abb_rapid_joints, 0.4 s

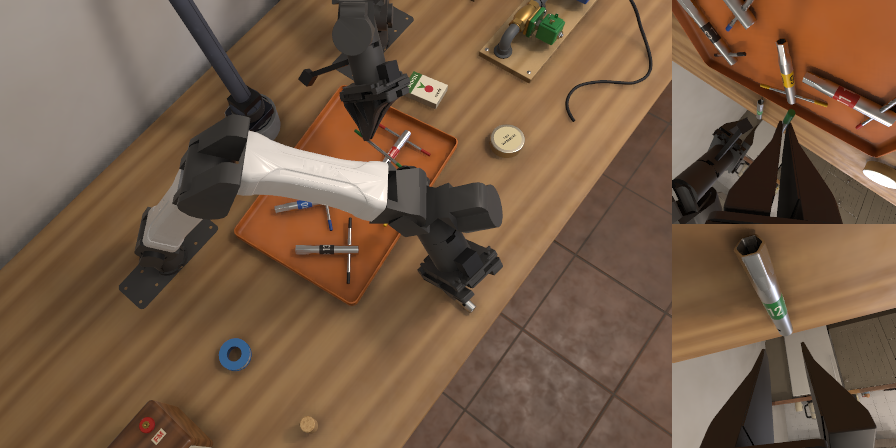R joints 36 35 79 35 116 37, 505 -42 52, 62 -8 -78, 14 99 1, 32. L joints 57 -32 143 25 107 54, 229 72 100, 61 -39 -69, 8 90 -43, 5. Camera 583 -318 947, -31 25 -92, 77 64 -9
T_ROB_R: MoveAbsJ [35.6,35.1,79.1,35.1,115.5,36.9], vmax, fine, tool0;
T_ROB_R: g_MoveTo 31.6;
T_ROB_L: MoveAbsJ [56.6,-31.7,142.8,25.4,106.9,53.9], vmax, fine, tool0;
T_ROB_L: g_MoveTo 4.7;

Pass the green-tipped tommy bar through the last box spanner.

T_ROB_R: MoveAbsJ [35.6,35.1,79.1,35.1,115.6,36.9], vmax, fine, tool0;
T_ROB_L: MoveAbsJ [56.6,-31.6,142.9,24.7,106.9,54.6], vmax, fine, tool0;
T_ROB_L: g_MoveTo 0.0;
